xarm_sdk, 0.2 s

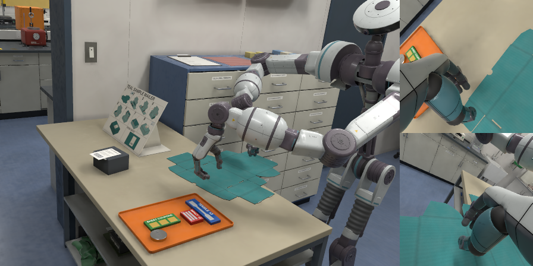R 423 -268 79, 4 14 -99, 26 95 15, 24, tips 22 35 152, 30 78 153, 6 82 154. L 750 -120 103, -47 6 -88, -88 9 47, 44, tips 22 -26 153, 30 -89 155, 6 -91 154. Base. Camera 1571 1039 759, -51 -79 -33, -85 51 9
right.set_servo_cartesian([422.7, -267.9, 79.3, 171.4, 0.1, 164.6])
right.set_gripper_position(171)
right.move_thumb(22.1, 35.4, 151.9)
right.move_index(29.8, 77.9, 153.1)
right.move_middle(5.8, 81.6, 153.6)
left.set_servo_cartesian([750.4, -119.7, 102.8, 151.7, 0.3, -96.3])
left.set_gripper_position(313)
left.move_thumb(21.8, -25.7, 153.1)
left.move_index(29.6, -89.2, 154.5)
left.move_middle(5.8, -90.5, 154.1)
base.move(0.0, 0.0, 0.0)

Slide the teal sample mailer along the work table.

right.set_servo_cartesian([419.6, -270.2, 77.0, 171.3, -0.3, 165.7])
right.set_gripper_position(178)
right.move_thumb(21.7, 34.6, 152.9)
right.move_index(29.8, 80.8, 154.2)
right.move_middle(5.8, 82.7, 154.3)
left.set_servo_cartesian([755.8, -124.7, 100.3, 151.9, 0.0, -96.2])
left.set_gripper_position(249)
left.move_thumb(21.8, -30.4, 152.6)
left.move_index(29.6, -87.1, 154.0)
left.move_middle(5.8, -89.0, 154.2)
